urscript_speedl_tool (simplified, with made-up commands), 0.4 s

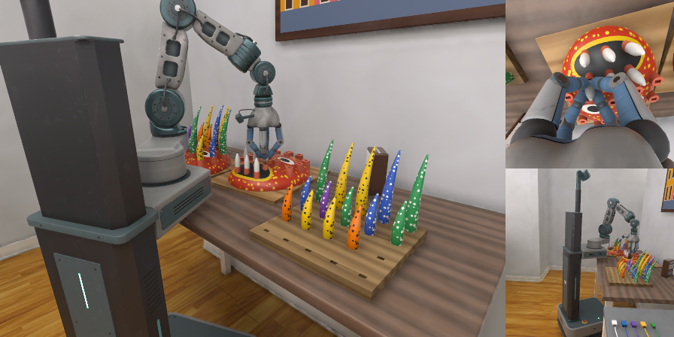R 33 278 991, 1 100 3, 14 -3 99, 12, tips 0 -15 157, 15 0 157, 0 17 156, -16 0 156. Base. Camera 1203, -1 32 95, 100 3 0

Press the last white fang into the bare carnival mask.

speedl(in_tool([0.000, 0.000, 0.009, 0.00, 0.00, 0.00]), a=5)
rq_move(255)
set_thumb([0.000, 0.000, 0.000])
set_index([0.000, 0.000, 0.000])
set_middle([0.000, 0.000, 0.000])
set_ring([0.000, 0.000, 0.000])
set_base([0.000, 0.000, 0.000])
